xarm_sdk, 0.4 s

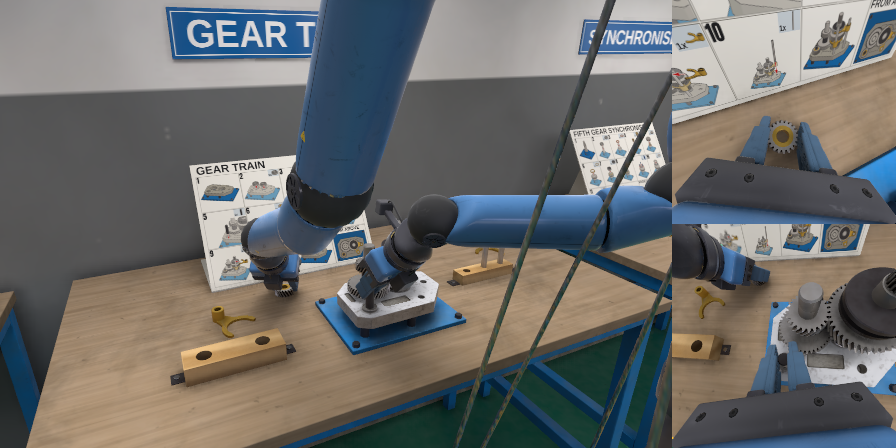R 401 84 105, 63 13 -76, 21 -98 1, 15. L 628 178 23, 56 -32 -76, -50 -86 -1, 38. Base. Camera -225 417 493, 86 -37 -35, -40 -92 -1
right.set_servo_cartesian([401.4, 83.5, 104.5, 179.6, -40.1, 12.3])
right.set_gripper_position(136)
left.set_servo_cartesian([628.5, 177.8, 23.3, -179.5, -40.4, -30.4])
left.set_gripper_position(346)
base.move(0.0, 0.0, 0.0)

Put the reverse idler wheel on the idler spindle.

right.set_servo_cartesian([402.2, 82.9, 94.3, 179.5, -40.3, 12.3])
right.set_gripper_position(3)
left.set_servo_cartesian([628.8, 177.7, 23.0, -179.6, -40.4, -30.4])
left.set_gripper_position(4)
base.move(0.1, -0.1, 0.0)
